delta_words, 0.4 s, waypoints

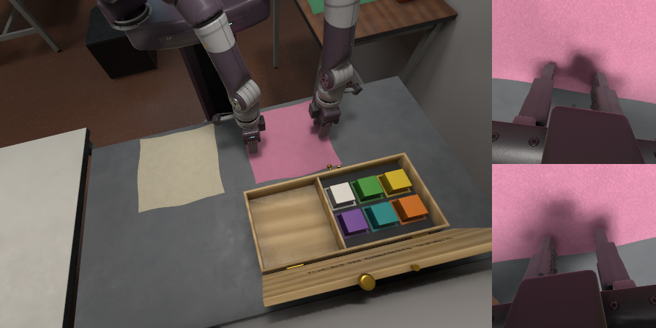R -52 675 428, 0 100 0, 17 0 -98, 44. L 173 675 475, 0 100 0, -18 0 98, 43. Base. Camera 1475, -9 88 46, 99 10 0

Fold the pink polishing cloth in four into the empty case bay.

R right 2 down 12 near 2 tipaway 0 L right 1 down 13 away 1 B500500500
